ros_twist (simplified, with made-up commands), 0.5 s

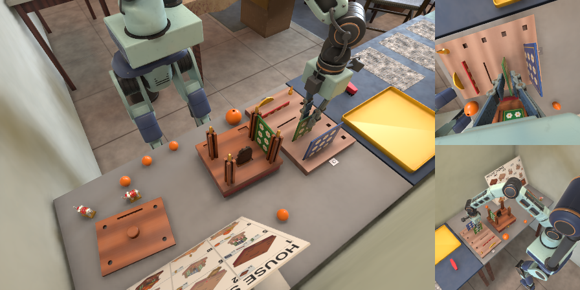R 538 261 85, 0 0 -100, 100 0 0, 18. Base. Camera 804 -210 629, -50 29 -81, 54 84 -4

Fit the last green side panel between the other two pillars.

twist: {linear: {x: 0.000, y: -0.001, z: -0.005}, angular: {x: 0.00, y: 0.00, z: 0.00}}
gripper: {position: 0.000}
cmd_vel: {linear: {x: 0.000, y: 0.000}, angular: {z: 0.000}}
